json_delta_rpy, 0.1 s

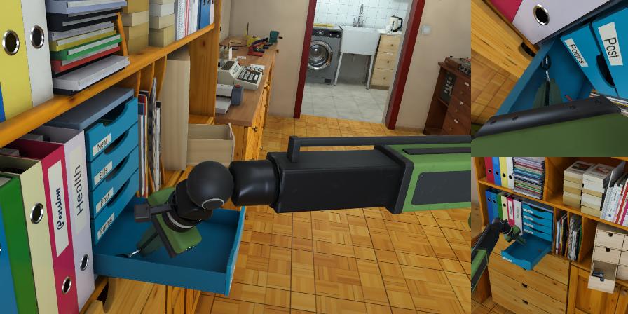R 836 172 963, 52 -35 -78, 62 -47 62, 6. Camera 609 831 1461, 9 -91 -39, -99 -14 8

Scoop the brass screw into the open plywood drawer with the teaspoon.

{"arm": {"position": {"x": 0.1, "y": -2.3, "z": -3.2}, "rotation": {"roll": 3.4, "pitch": -0.3, "yaw": 0.2}, "grip": 0.03}}
